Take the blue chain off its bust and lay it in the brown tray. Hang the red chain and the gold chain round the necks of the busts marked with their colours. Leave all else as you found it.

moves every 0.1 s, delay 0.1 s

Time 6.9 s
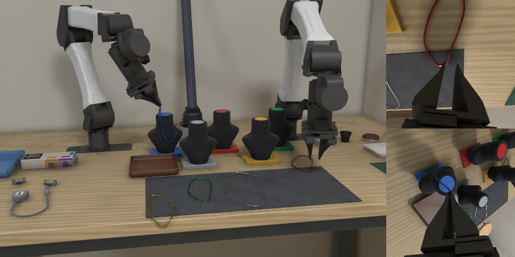C516 R478561528552585502585448503003 L576591491499600501599501483020

R531451501
R529438499499500500500
R511447500
R500463501
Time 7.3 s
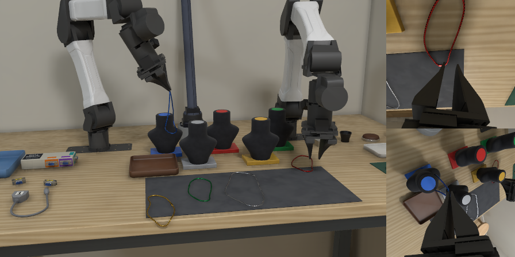C516 R487543528552585502585447504003 L576591491499600501599501483020

R498474500
R499485500
R500494500500501501500
hold
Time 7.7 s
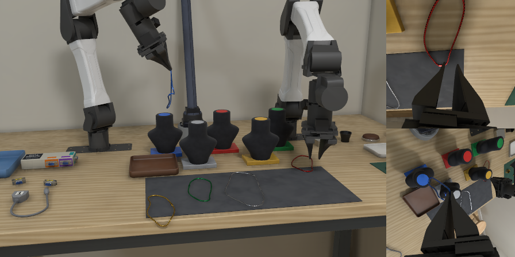C516 R487534528552586503585448503003 L576591491499600501599501483020

hold
hold
hold
hold
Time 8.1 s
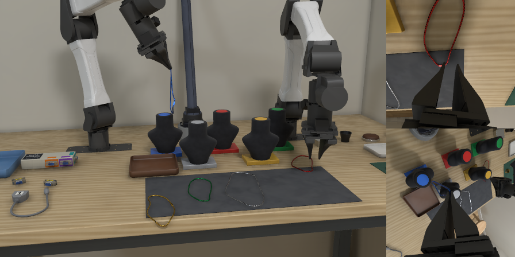C516 R487534528552585503585448503003 L576591491499600501599501483020

hold
hold
hold
hold
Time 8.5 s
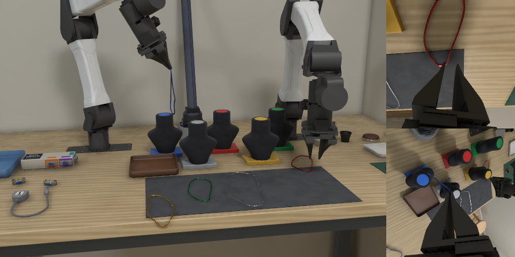C516 R487534528552585503585448503003 L576591491499600501599501483020

hold
hold
hold
hold
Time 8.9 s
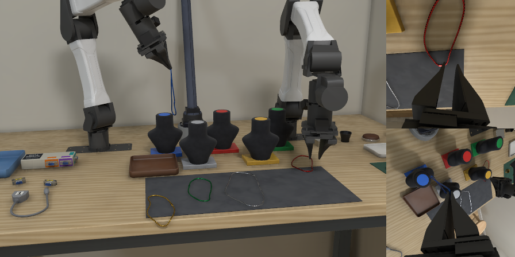C516 R487534528552585503585448503003 L576591491499600501599501483020

hold
hold
hold
hold
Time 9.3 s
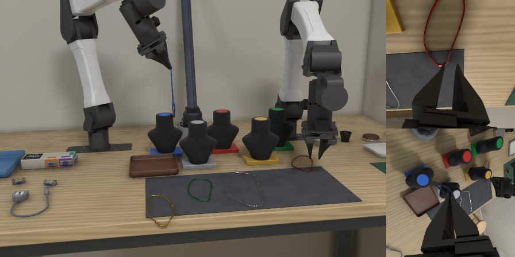C516 R487534528552585503585448503003 L576591491499600501599501483020

hold
hold
hold
hold
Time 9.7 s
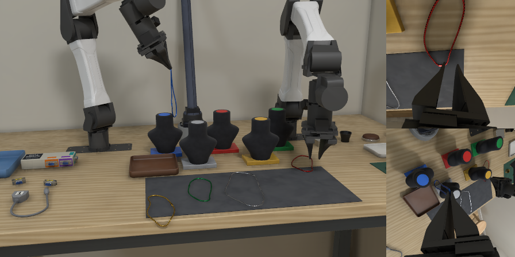C516 R487534528552585503585448503003 L576591491499600501599501483020

hold
hold
hold
hold
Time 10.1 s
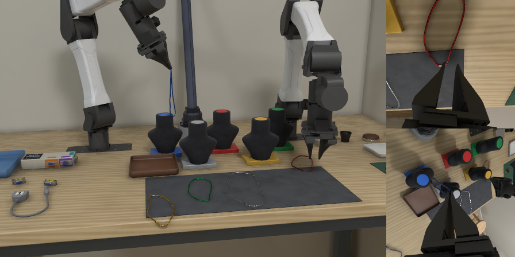C516 R487534528552585503585448503003 L576591491499600501599501483020

hold
hold
hold
hold
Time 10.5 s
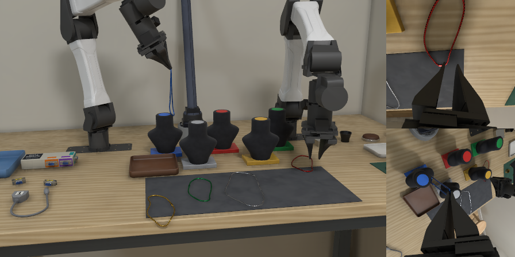C516 R487534528552585503585448503003 L576591491499600501599501483020

hold
hold
hold
hold
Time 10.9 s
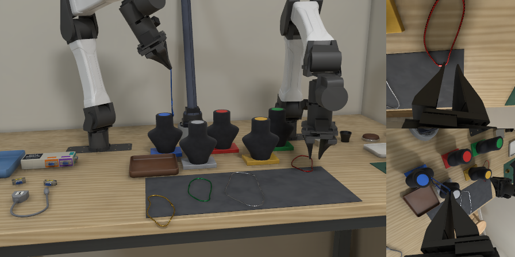C516 R487534528552585503585448503003 L576591491499600501599501483020

hold
hold
hold
hold
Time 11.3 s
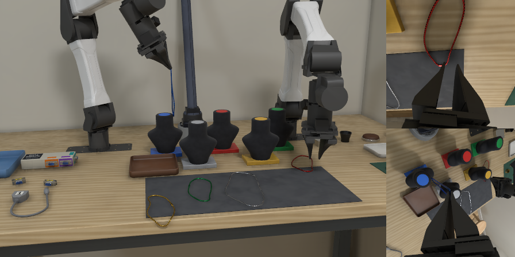C516 R487534528552585503585448503003 L576591491499600501599501483020

hold
hold
hold
hold
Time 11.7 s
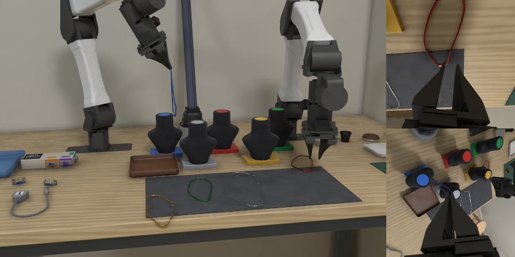C516 R487534528552585503585448503003 L576591491499600501599501483020

hold
hold
hold
hold
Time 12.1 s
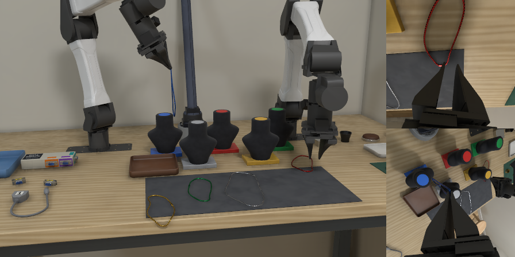C516 R487534528552585503585448503003 L576591491499600501599501483020

hold
hold
hold
hold
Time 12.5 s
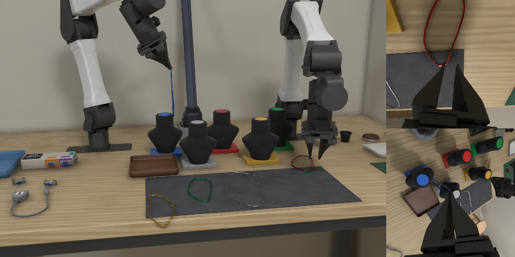C516 R487534528552585503585448503003 L576591491499600501599501483020

hold
hold
hold
hold
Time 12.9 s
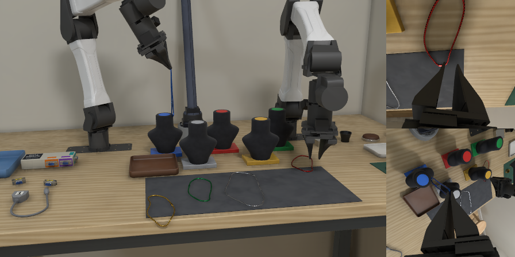C516 R487534528552585503585448503003 L576591491499600501599501483020

hold
hold
hold
hold
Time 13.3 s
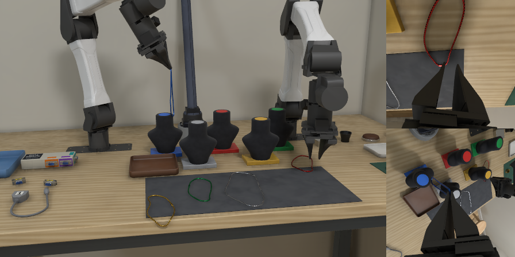C516 R487534528552585503585448503003 L576591491499600501599501483020

hold
hold
hold
hold
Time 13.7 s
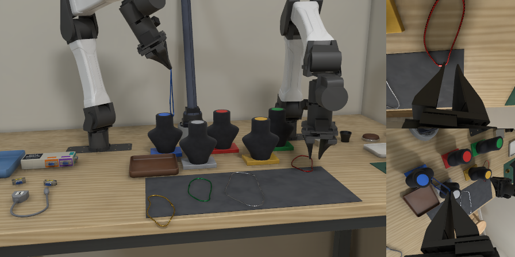C516 R487534528552585503585448503003 L576591491499600501599501483020

hold
hold
hold
hold
